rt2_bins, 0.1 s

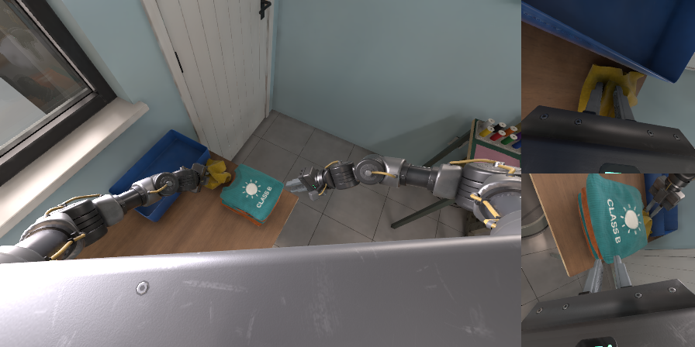R 444 -140 134, 19 66 -72, 41 61 67, 21. L 564 220 29, 52 -10 -85, 78 -35 52, 21. Base. Camera 115 -3 854, 48 -3 -88, -6 -100 0

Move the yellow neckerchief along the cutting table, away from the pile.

0 128 128 128 128 128 128 207 128 128 128 128 128 128 220 128 128 128
